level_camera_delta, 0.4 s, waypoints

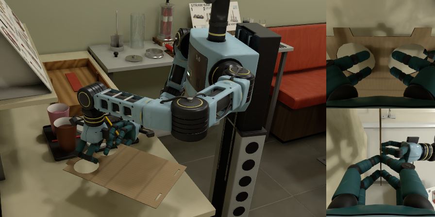R -132 649 973, -46 0 -89, 0 -100 0, 0, tips 19 -5 130, 19 6 130, -19 6 130, -19 -5 130. L -176 656 888, 0 100 0, 47 0 89, 36, tips 19 27 111, 19 -26 111, -19 -26 111, -19 26 111. Base. Camera 769, 2 47 88, 100 -5 0

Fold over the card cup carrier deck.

R500500500t500525483i500463469m500463469r500536470 L501481499500500500502t500501501i500499501m500499501r500501501 B500500500
